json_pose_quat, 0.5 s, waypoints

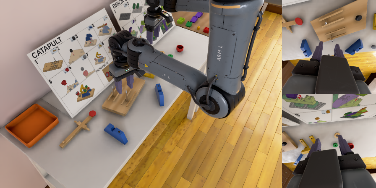R 400 -203 108, 0 0 -100, 0 -100 0, 60. L 331 173 120, 0 0 -100, -41 -91 0, 40. Base. Camera -43 705 782, 33 -59 -73, -87 -50 1
{"right": {"position": [0.400, -0.203, 0.108], "rotation": [0.000, -1.000, 0.000, 0.000], "gripper": 0.060}, "left": {"position": [0.331, 0.173, 0.120], "rotation": [0.001, 0.977, -0.212, 0.000], "gripper": 0.040}, "base": [0.000, 0.000, 0.000]}

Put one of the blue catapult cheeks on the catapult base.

{"left": {"position": [0.276, 0.320, 0.075], "rotation": [-0.002, 0.998, -0.065, 0.000]}}
